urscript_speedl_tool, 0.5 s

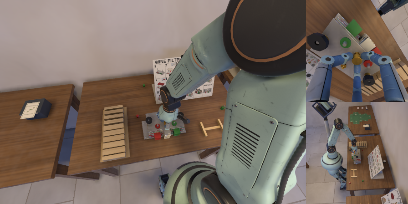R 70 613 283, -1 100 0, -89 0 -46, 24, tips 0 -20 145, 17 10 146, -17 10 145. Base. Head -10 56. Camera 754, 0 83 56, 100 0 0

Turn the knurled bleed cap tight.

speedl(in_tool([0.000, 0.000, 0.000, 0.00, 0.01, -2.21]), a=5)
rq_move(215)
set_thumb([0.000, -0.006, 0.003])
set_index([-0.006, -0.001, 0.003])
set_middle([0.000, -0.001, 0.004])
set_base([0.000, 0.000, 0.000])
set_head([0.00, 0.00])
